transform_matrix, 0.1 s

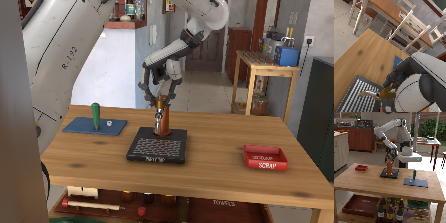R 538 -362 177, 1 -1 -100, 53 85 0, 24, tips 22 44 176, 34 89 178, 8 90 177, -15 61 79, -31 60 72. Camera -264 -118 443, 89 -30 -34, -31 -95 3
matrix: -0.850 0.527 0.013 0.538 0.527 0.850 -0.011 -0.362 -0.017 -0.003 -1.000 0.177; gripper: 0.024; thumb: 0.022 0.044 0.176; index: 0.034 0.089 0.178; middle: 0.008 0.090 0.177; ring: -0.015 0.061 0.079; little: -0.031 0.060 0.072

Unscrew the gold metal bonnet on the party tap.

matrix: -0.928 0.372 -0.010 0.538 0.372 0.928 -0.001 -0.362 0.009 -0.005 -1.000 0.177; gripper: 0.011; thumb: 0.022 0.048 0.175; index: 0.033 0.087 0.177; middle: 0.008 0.088 0.176; little: -0.031 0.059 0.073
